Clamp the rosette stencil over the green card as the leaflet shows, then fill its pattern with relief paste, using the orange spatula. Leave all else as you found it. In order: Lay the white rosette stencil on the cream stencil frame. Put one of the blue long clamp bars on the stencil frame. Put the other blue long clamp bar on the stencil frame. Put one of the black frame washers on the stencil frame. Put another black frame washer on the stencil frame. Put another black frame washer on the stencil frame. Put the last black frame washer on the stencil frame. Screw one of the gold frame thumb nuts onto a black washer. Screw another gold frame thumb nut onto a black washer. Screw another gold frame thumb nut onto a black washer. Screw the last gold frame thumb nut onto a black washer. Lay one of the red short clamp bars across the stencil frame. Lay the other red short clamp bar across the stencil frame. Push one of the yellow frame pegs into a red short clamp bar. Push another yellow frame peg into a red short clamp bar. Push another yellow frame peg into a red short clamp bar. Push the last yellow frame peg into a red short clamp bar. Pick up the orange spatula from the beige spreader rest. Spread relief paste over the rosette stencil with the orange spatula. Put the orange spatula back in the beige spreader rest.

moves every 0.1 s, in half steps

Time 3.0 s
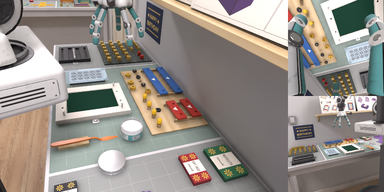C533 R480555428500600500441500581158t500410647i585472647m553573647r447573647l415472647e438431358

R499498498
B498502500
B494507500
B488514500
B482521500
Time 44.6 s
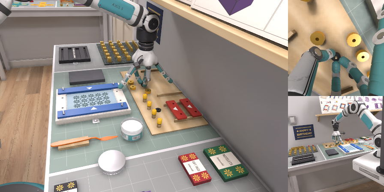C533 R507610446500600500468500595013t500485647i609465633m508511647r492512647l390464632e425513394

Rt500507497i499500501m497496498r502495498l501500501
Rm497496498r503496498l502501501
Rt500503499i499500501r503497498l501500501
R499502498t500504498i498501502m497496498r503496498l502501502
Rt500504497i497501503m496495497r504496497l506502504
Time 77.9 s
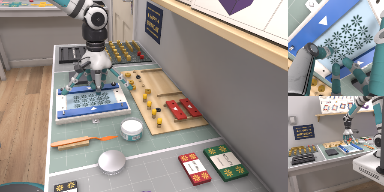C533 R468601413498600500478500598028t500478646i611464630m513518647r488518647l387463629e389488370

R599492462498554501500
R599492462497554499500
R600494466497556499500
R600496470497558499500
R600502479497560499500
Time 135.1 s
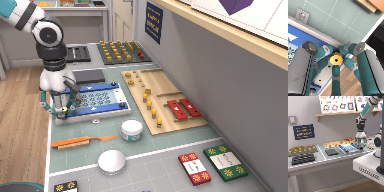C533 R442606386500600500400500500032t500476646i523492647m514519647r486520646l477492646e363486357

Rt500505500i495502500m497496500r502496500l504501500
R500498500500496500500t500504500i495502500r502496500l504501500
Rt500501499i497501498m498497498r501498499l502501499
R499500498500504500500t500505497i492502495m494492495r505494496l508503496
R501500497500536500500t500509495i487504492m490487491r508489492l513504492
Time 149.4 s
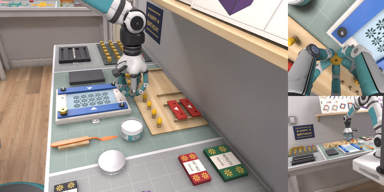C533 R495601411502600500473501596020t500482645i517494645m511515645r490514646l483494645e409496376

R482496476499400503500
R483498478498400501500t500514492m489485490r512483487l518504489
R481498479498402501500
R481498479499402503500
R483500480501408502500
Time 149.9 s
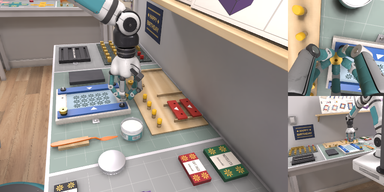C533 R491601405501600499406501535020t500482645i517494645m511515645r490514645l483494645e405493373

R486504483501424502500
R489504487500444500500
R493504492500466500500
R496502495500484500500
hold
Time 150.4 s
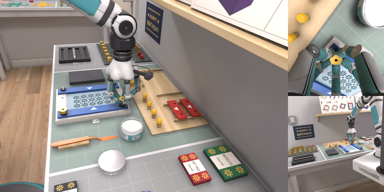C533 R488603402500600500401500489020t500482645i517494645m511515645r490514645l483494645e403493372

hold
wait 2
R499502498
R499506498
R499508498
R499506498
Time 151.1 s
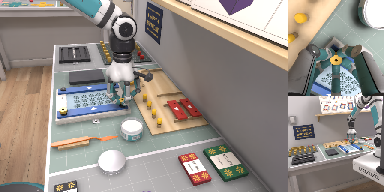C533 R488604402500600500401500489020t500482645i517494645m510515645r490514645l483494645e404493372

R499504498
hold
hold
R499498498502542499500m490483489r513483487l518505489
R499498498502586499500
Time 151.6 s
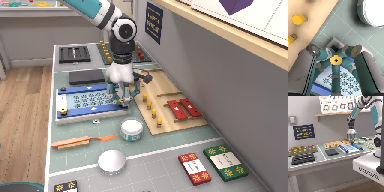C533 R488605402500600500400500502020t500483645i517494645m511515645r490515645l483494645e404493372

R499498498500604500500t500515491i482507488m490483488r513482486
R499498498500604500500
R499498498500604500500
R499498498500604500500i482508488m488484488r511481487l519505489
R499498498500604500500
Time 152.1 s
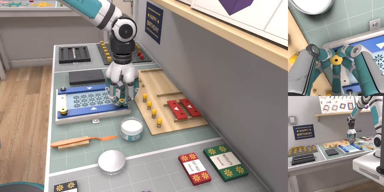C533 R488605402500600500446500584020t500483645i517493645m511515645r491515645l483494645e404493372

R499498498500604500500
R499498498500604500500
R499498498500604500500
R499498498500604500500
R499498498502604499500
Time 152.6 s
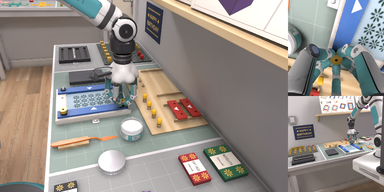C533 R488605402500600500541500591020t500483645i517493645m511515645r490515645l483494645e404493372

R499498498502604499500i482509488r511481487l519504489
R499498498500604500500
R499498498500604500500
R499498498500604500500
R501498497500604500500
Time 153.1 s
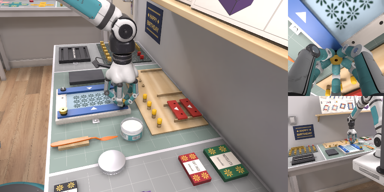C533 R488605402500600500599500516020t500482645i517494645m511515645r490514645l484494645e404493372

R501498497500604500500
R499498498500604500500
R501498497500604500500
R501498497499604498500
R501498497499604498500
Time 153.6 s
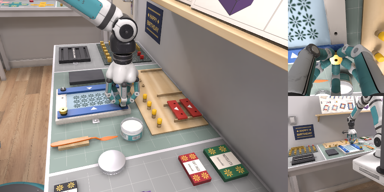C533 R488605402500600500568500426020t500482645i517494645m511515645r490514645l483493645e405493372

R501498497501604497500
R501498497502604499500
R501496497500604500500m490484489r511482487l519506488
R501498497500604500500
R501498497499604498500t500514492i484508490m491485490r510483489l517506490
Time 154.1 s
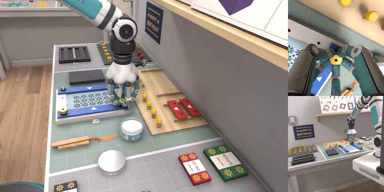C533 R488605402499600500476500403020t500482645i517494645m511515645r489514645l483494645e405493372

R501496497499604498500t500506497i493504496m496493496r505492495l508502496
R501498497500604500500t500499500i500499500m499500500r501500500l500499500
R499498498500550500500i501499500m500501500r500500499l500499500
R499498498500464500500t500499500l500499500
R499498498500410500500i501500499m500500499r500500499l500499499
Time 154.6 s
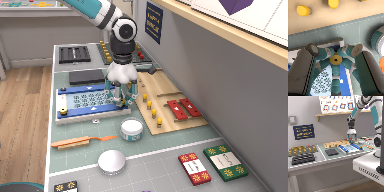C533 R488605402500600500432500426024t500480646i518493645m511517645r488516646l481493646e405493372

R499498498500396500500t500498500i502500500m501501500r500501500l499500500
R499498498500396500500t500494500i505499501m504504500r498505500l495499500
R499498498502396499500t500494500i506498501m504505501r497506500l493499500
R499498498502396499500t500495501l494499501
R499498496500396500500i503499501m502502501r498503501l496500501
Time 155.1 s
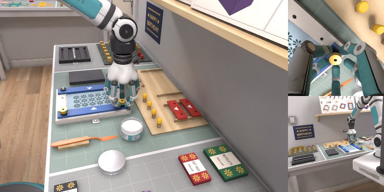C533 R489605402500600500524500403036t500474646i524492646m515521646r485521646l476491646e404493372

R497500499500396500500l499500501
R497500499500398500500
R499498498500398500500i501500500
R499498498500396500500
R499498498500396500500
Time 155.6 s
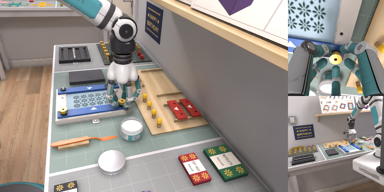C533 R489605402500600500594500467038t500473647i526491647m516522646r484522647l474491647e404493372

R499498498500396500500
R499498498500396500500
R497498499500396500500
R497498499500396500500
R500500500500396500500
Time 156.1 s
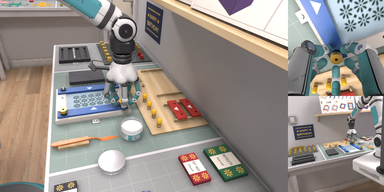C533 R488605402500600500579500561038t500473647i526491646m516522646r484522647l474491647e404493372

R500500500500396500500
R499498498500396500500
R499498498500398500500
R499498498500398500500
R497498499500396500500
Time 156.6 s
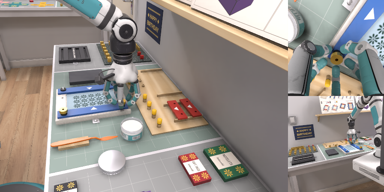C533 R489605402500600500493500600038t500473647i526491646m516522646r484522647l474491647e405493372

R497498499500396500500
R499498498500396500500
R499498498500396500500
R499498498500396500500
R499498498500396500500t500503500i498501500m499498500r502498500l503501500
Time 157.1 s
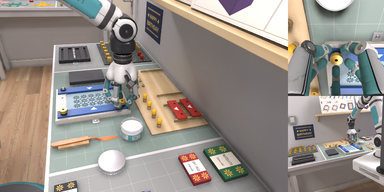C533 R489605402500600500413500549038t500473647i526491646m516522646r484522647l474491647e404493372

R499500498500396500500t500505500i496502500m498497500r503496500l505502500
R497500499502410499500t500505500i496502500m498497500r503496500l505502500
R497498499502450499500t500505500i495501500m497497500r503496500l505502500
R499496498500484500500t500505500i495501500m497497500r503496500l505502500
R499498498i495501500m497496500r503496500
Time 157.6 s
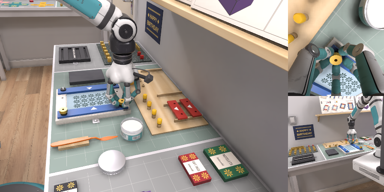C533 R488605402500600500401500489026t500480647i520493647m512518646r487517647l481494647e404493372

Rt500502499i497501498m499497499r502497498l504501498
Rt500506496i491503495m495493495r506491494l510503494
Rt500509495i489504493m493491493r508489492l513504492
Ri489504494m493491494l513505492
Rt500510495i487504493m492489493r508487492l515506492
hold
Ri487505493
Ri488505493l515506491
R497498497500502500500
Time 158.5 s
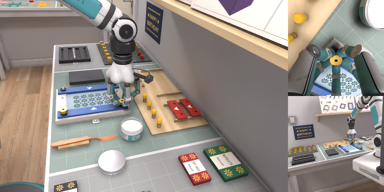C533 R488605402500600500401500489021t500483646i517494645m511515645r489516646l483494646e404493372

R497498497500532500500
R497496497500574500500t500511494i486505492m491488492r509485491l517506490
R497496497500598500500t500513493i483506490m489486490r511483489l519507488
R499498498500604500500t500515491i481507488m488484488r512481487l521508486
R499498498500606500500
